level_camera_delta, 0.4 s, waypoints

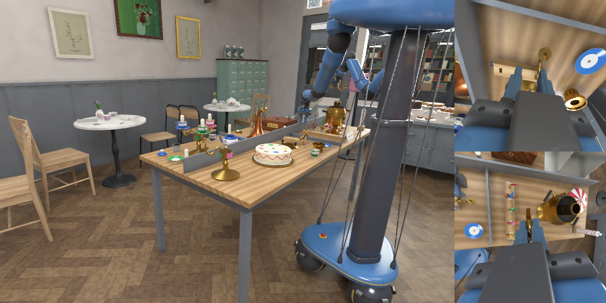R 828 113 2027, -15 85 51, 49 -38 78, 11. L 593 411 1967, -3 100 -3, 75 0 -66, 31. Base. Camera 555, 0 31 95, 100 -1 0

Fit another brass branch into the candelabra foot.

R500500500500500500489 L485561438500502500500 B500500500
